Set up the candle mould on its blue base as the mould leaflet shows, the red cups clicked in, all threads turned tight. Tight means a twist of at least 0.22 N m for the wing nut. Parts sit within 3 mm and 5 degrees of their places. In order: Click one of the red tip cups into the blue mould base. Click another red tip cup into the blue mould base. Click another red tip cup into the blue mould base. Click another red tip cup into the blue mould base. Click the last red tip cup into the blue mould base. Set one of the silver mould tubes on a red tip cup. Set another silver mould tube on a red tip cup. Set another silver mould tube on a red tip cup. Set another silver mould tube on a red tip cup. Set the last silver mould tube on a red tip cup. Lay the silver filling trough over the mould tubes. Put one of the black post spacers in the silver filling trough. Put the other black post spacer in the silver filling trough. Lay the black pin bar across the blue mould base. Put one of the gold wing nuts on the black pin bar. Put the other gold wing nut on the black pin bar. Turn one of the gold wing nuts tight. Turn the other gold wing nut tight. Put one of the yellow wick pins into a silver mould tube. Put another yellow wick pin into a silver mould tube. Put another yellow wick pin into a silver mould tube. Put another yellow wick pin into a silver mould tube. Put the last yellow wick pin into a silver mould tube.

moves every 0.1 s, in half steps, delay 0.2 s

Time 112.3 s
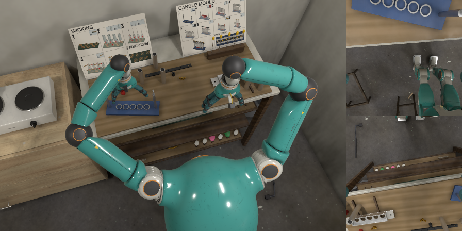C562 R547732387500600499401500487126t500425646i512574647m488574647e615706386 L450764418500600500599500514126t500575645i512426647m488426647e415722354

hold
R500492498e493506515 L500490498e494508506
R500476494502500500500e484504531 L500472496502500500500e489512513
R501458492504500500500e487482515 L500454496504500500500e489502513
R501446492e495460492 L500444496e497492514
R500446494e498452480 L500444496e503490514
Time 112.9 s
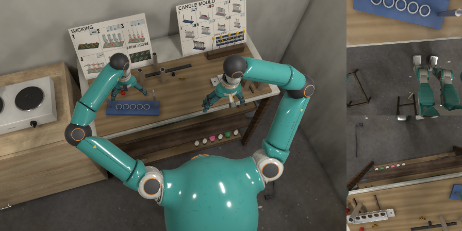C562 R547728386500600501401500487126t500425646i512574647m488574647e613707389 L450760417500600501599500514126t500575645i512426647m488426647e414724355

R500456500e500456478 L500454498e507490515
R499472508e501468486 L500474504e509494513
R499492514496500500500e505480492 L499500510496500500500e509504513
R499504514 L499512510496500500500e507512513
